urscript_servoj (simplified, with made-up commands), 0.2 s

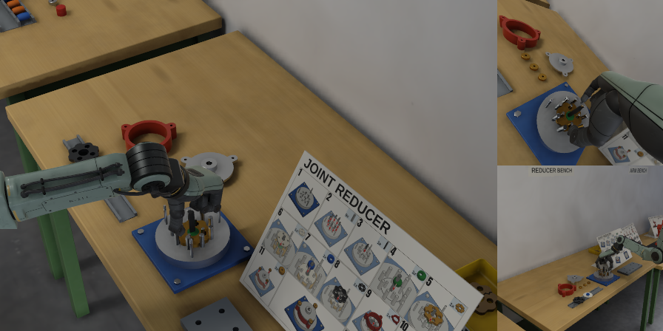R joints -12 6 89 24 -67 -42, 559 191 903, 0 0 -100, 65 76 0, 41, tips 19 15 143, 19 97 143, 8 54 76, -14 52 67. Torso joints 825. Base. Camera 616 -888 1975, 4 75 -66, 100 -5 0
servoj([-0.2025, 0.1035, 1.5599, 0.4144, -1.1627, -0.7321])
rq_move(164)
set_thumb([0.019, 0.015, 0.143])
set_index([0.019, 0.097, 0.143])
set_middle([0.008, 0.054, 0.076])
set_ring([-0.014, 0.052, 0.067])
set_torso([0.825])
set_base([0.000, 0.000, 0.0000])

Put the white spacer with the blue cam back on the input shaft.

servoj([-0.2086, 0.1046, 1.6597, 0.3961, -1.2573, -0.6825])
rq_move(166)
set_thumb([0.019, 0.015, 0.141])
set_index([0.019, 0.096, 0.142])
set_middle([0.008, 0.053, 0.084])
set_ring([-0.014, 0.050, 0.074])
set_base([0.000, 0.000, 0.0001])
